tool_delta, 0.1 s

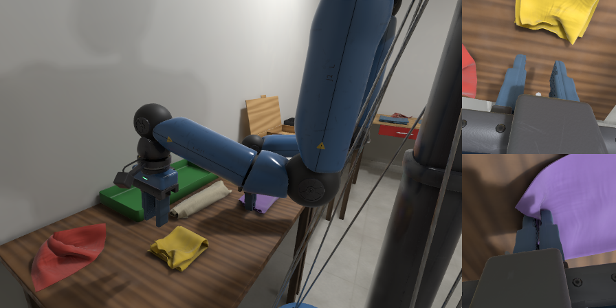R 87 442 751, 3 100 6, 54 -7 84, 8. L -161 324 486, -4 100 3, 84 5 -54, 30. Base. Camera 456, 1 32 95, 100 -4 0

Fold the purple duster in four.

R499502503500500500501 L500500500 B500500500
